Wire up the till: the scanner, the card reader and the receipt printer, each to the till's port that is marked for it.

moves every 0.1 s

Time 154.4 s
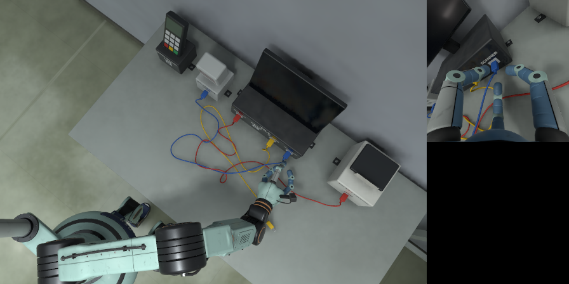C581 R553783268551541576506586450035t500474646i522513646m478513646e476683219

R489485486482507506500
R488490486478509507500
R488493486476510507500
R488494487475510506500
R489496488475510505500
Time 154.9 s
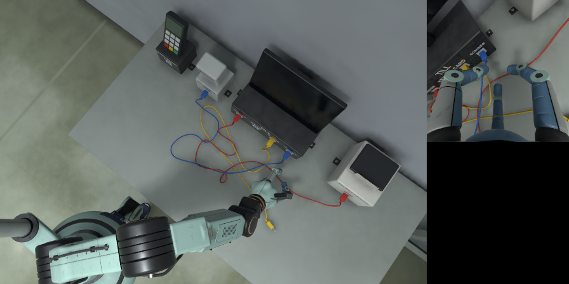C581 R546778260554570545487561421039t500473646i524514646m476514646e461664224

R490497488475511505500
R490499488475511505500
R490499488475511504500
R490500489475511503500
R490501489475512503500
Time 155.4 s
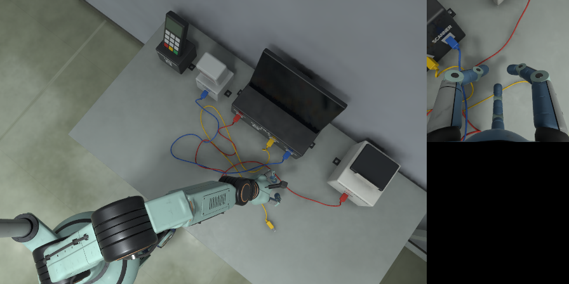C581 R541778251553585498467519408039t500473646i524514646m476514646e453660233

R491502489475513502500
R492503488475513501500
R492504487475513501500
R493506487476513501500
R495508486477514500500
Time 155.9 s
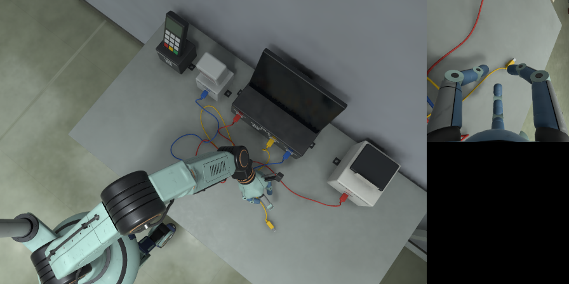C581 R536779243544575450446478419039t500473646i524514646m476514646e456669245

R497511485479513500500
R501514485483510499500
R502512488489507499500
R501506494
hold
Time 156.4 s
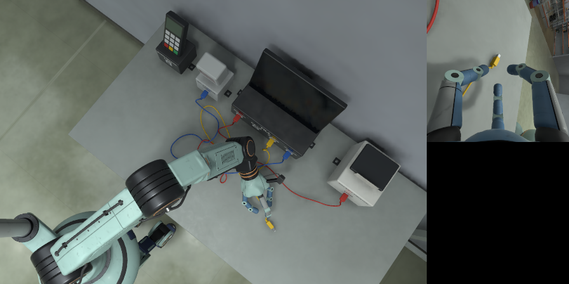C581 R535784236534559427434460437039t500473646i524514646m476514646e463683251

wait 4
R501500500
hold
hold
hold
R503505494
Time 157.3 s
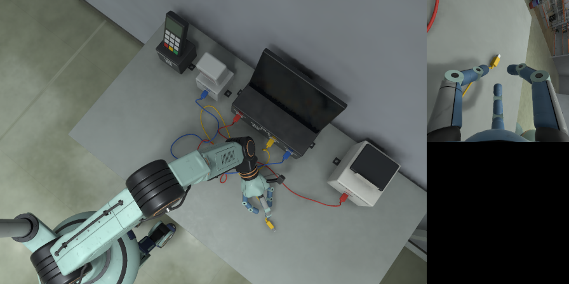C581 R535784236534559427434460437039t500473646i524514646m476514646e463684251

R506509486500501500500
R508512481
R509514480
R508515482
R506514486500500500500
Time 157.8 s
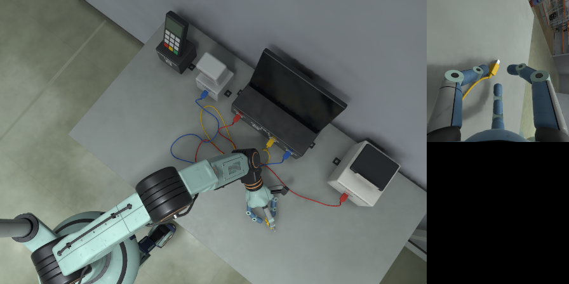C581 R539790226533559426433460438039t500473646i524514646m476514646e468688247

R504512491
R503510494t500505500i495497500m504497500
R501506497t500511500i490494500m510494500
R500503499t500511500i490494500
R500502500t500510500i491495500m510495500
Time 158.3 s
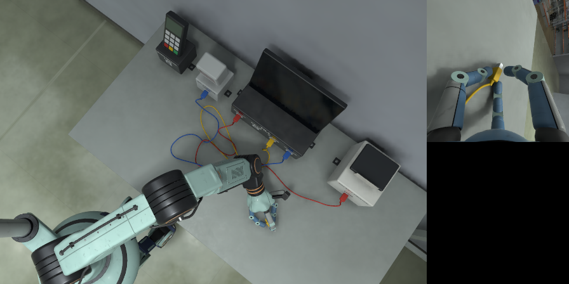C581 R541795223533559426433460438021t500482647i516509647m483510647e470691246

R500502501t500503499i496497498m504498498
R500502501t500506497i492496496m508495496
R500502500t500507496i491495494m509493494
hold
Rt500507497i495497497
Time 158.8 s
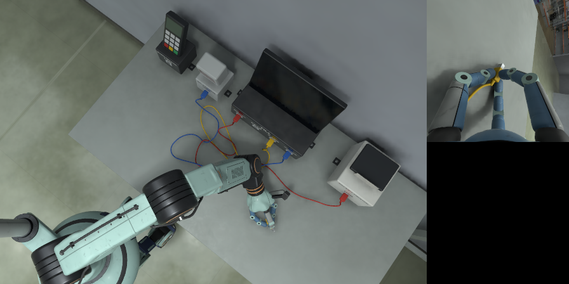C581 R541796224533559426433460438010t500486646i509505643m488509646e470692246

Rm508493496
hold
Rm507492496
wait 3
R500498500
R500495500
R500492500t500506497i498499499m505492496
R500490500t500504498i501500501m504493497
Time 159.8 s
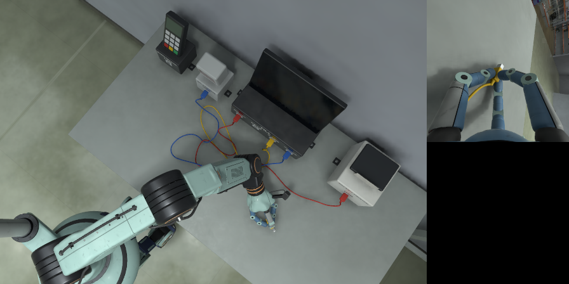C581 R541794224533559426433460438009t500486646i507504643m488508646e469690246

R500487500t500505498
R500485500
R500487500
R500489500
hold
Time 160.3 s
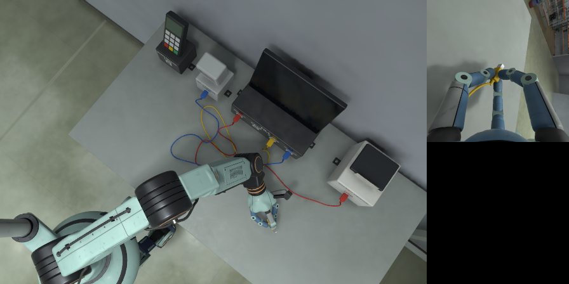C581 R541786224533559426433460437010t500485646i508504644m487507646e467685245

R500498500t500506497i499499500m505493497
Rt500507497
Ri499499499m505492496
R500498500
R500488500i499499499
